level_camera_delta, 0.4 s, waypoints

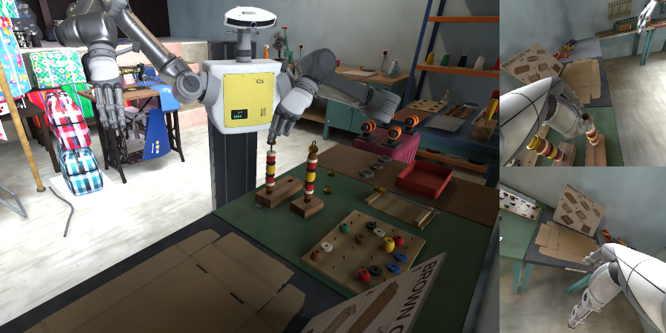R -338 227 741, 0 100 0, 34 0 -94, 104, tips 9 -10 133, 25 112 135, 7 113 135, -11 113 131. L 69 288 772, -33 93 13, 36 0 93, 5, tips 16 -35 134, 17 -65 135, 7 -48 68, -11 -46 60. Base. Camera 1305, 1 44 90, 100 -1 0

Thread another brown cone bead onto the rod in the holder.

R500500500500500500500 L501521500500500500495t502483495i502516494m500501501r500500500 B500500500
